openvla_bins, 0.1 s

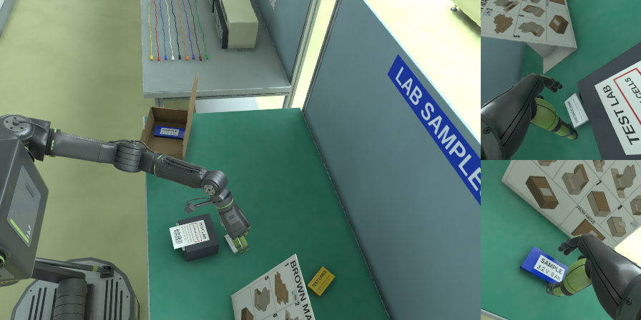R -119 597 885, -9 63 77, 97 -12 21, 73, tips 15 5 125, 24 93 126, 6 92 125, -10 40 65, -22 39 58. L -18 253 1170, 11 52 85, -49 -71 50, 91, tips 15 5 125, 24 -101 126, 6 -101 125, -10 -40 66, -22 -39 59. Base. Camera 1117, 10 -63 -77

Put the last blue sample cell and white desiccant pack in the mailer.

127 133 134 128 128 128 210 128 128 128 128 128 128 128 128 128 128 128 128 128 128 128 127 133 134 128 128 128 245 128 130 127 128 127 128 128 127 128 128 128 128 128 128 128 128 128 128
